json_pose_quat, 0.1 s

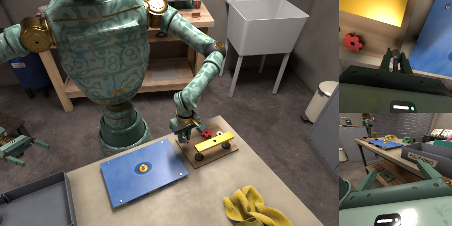R 267 -403 843, 71 70 -7, 69 -66 28, 110. L 470 176 857, 0 0 -100, 3 -100 0, 24. Base. Camera 1001 -130 1586, -66 30 -69, 43 90 -2
{"right": {"position": [0.267, -0.403, 0.843], "rotation": [0.167, -0.629, -0.374, -0.661], "gripper": 0.110}, "left": {"position": [0.470, 0.176, 0.857], "rotation": [0.001, -1.000, -0.015, 0.000], "gripper": 0.024}, "base": [0.000, 0.000, 0.000]}

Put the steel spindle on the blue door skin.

{"right": {"position": [0.267, -0.404, 0.843]}, "left": {"position": [0.480, 0.126, 0.873], "rotation": [0.001, -0.999, -0.037, 0.000], "gripper": 0.000}}
